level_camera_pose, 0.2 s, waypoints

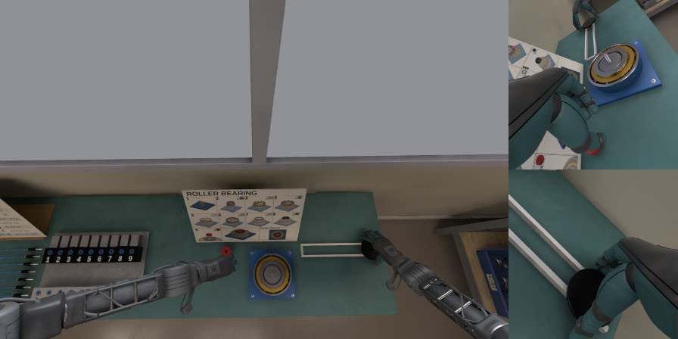R 474 982 31, -1 100 0, -27 0 96, 96, tips 15 -10 124, 21 101 126, 4 103 125, -12 103 121. L -111 889 -40, -1 100 1, -95 0 -30, 30, tips 15 -24 124, 21 -70 126, 4 -69 125, -13 -70 122. Base. Head 0 69. Camera 1000, 0 93 36, 100 0 0
R619746258499600500473500596096t500500500i500500500m500500500r500500500 L472722240499600501405500470030t500500500i500500500m500500500r500500500 B500500500 E500500

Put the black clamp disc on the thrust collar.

R619746258499600500473500596088t500507501i500496500m500494501r500495500
